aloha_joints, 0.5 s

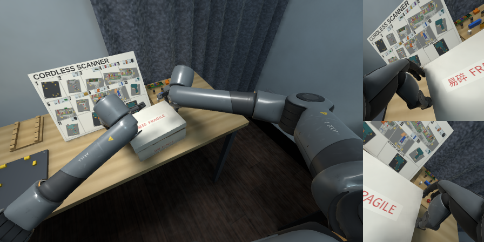R joints 62 46 -70 91 44 -60 51, 681 -103 105, -1 -9 -100, 97 23 -3, 36, tips 15 11 123, 27 84 125, 6 44 74, -13 40 66. L joints 33 32 -45 108 12 -101 81, 577 126 104, -3 -3 -100, -87 -49 4, 57, tips 14 -10 123, 27 -83 125, 6 -84 125, -13 -41 66. Torso joints 658. Base. Camera 127 -18 612, 66 -15 -74, -22 -97 0
[0.580, 0.554, -0.777, 1.888, 0.216, -1.757, 1.413, 0.60, 0.014, -0.010, 0.123, 0.027, -0.083, 0.125, 0.006, -0.084, 0.125, -0.013, -0.041, 0.066, 1.076, 0.798, -1.216, 1.581, 0.774, -1.052, 0.897, 0.37, 0.015, 0.011, 0.123, 0.027, 0.084, 0.125, 0.006, 0.044, 0.074, -0.013, 0.040, 0.066, 0.658, 0.000, 0.000, 0.000]

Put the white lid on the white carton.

[0.582, 0.539, -0.820, 1.875, 0.170, -1.745, 1.435, 0.61, 0.017, -0.010, 0.124, 0.027, -0.085, 0.125, 0.006, -0.084, 0.125, -0.013, -0.041, 0.065, 1.031, 0.817, -1.212, 1.605, 0.738, -0.995, 0.913, 0.39, 0.017, 0.010, 0.123, 0.027, 0.083, 0.125, 0.006, 0.044, 0.073, -0.013, 0.040, 0.066, 0.658, 0.000, 0.000, 0.000]
